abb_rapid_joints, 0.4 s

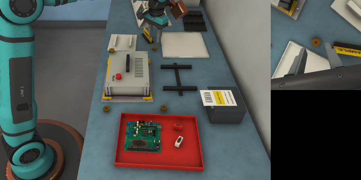R joints -45 12 94 0 74 -6, 565 503 68, 0 -1 -100, -77 64 0, 42. Camera 582 -466 671, -8 70 -70, 99 11 0
MoveAbsJ [-45.0,12.3,94.2,-0.1,73.6,-5.5], vmax, fine, tool0;
g_MoveTo 42.1;

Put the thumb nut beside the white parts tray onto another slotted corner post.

MoveAbsJ [-45.0,12.6,95.1,-0.2,72.0,-15.0], vmax, fine, tool0;
